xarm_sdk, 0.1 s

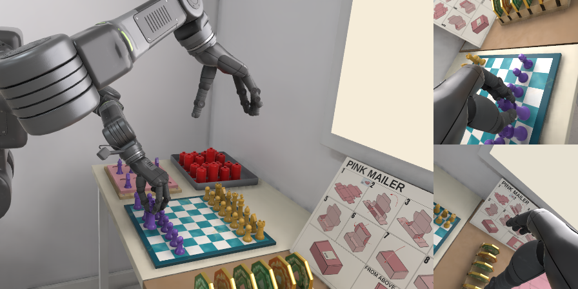R 434 -344 411, 5 0 -100, 100 0 5, 96, tips 15 -12 123, 21 106 124, 4 106 125, -13 107 122, -28 104 102. L 365 -94 86, 4 -3 -100, -71 70 -5, 9, tips 16 -35 124, 24 -57 125, 5 -60 126, -10 -43 55, -22 -41 51. Base. Camera 88 -1032 565, 42 86 -28, 91 -42 7
right.set_servo_cartesian([433.8, -343.9, 411.5, 177.2, -0.1, 90.0])
right.set_gripper_position(850)
right.move_thumb(15.0, -12.0, 123.1)
right.move_index(21.1, 105.6, 124.2)
right.move_middle(4.0, 106.3, 125.3)
right.move_ring(-12.5, 106.7, 121.6)
right.move_little(-28.1, 104.4, 102.2)
left.set_servo_cartesian([365.2, -93.7, 85.8, -177.0, 0.1, -134.3])
left.set_gripper_position(76)
left.move_thumb(15.9, -34.8, 123.9)
left.move_index(23.6, -57.1, 125.4)
left.move_middle(5.0, -59.7, 125.6)
left.move_ring(-10.4, -43.4, 55.5)
left.move_little(-21.9, -41.4, 50.7)
base.move(0.0, 0.0, 0.0)

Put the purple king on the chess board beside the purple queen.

right.set_servo_cartesian([433.9, -344.0, 411.5, 177.2, -0.1, 90.0])
right.move_thumb(14.9, -12.0, 123.1)
left.set_servo_cartesian([363.5, -93.2, 76.8, -177.0, 0.2, -134.3])
left.set_gripper_position(0)
left.move_thumb(15.9, -45.8, 119.9)
left.move_index(22.6, -52.1, 123.4)
left.move_middle(5.0, -49.8, 120.6)
left.move_ring(-10.6, -43.1, 55.5)
left.move_little(-21.3, -41.1, 51.0)
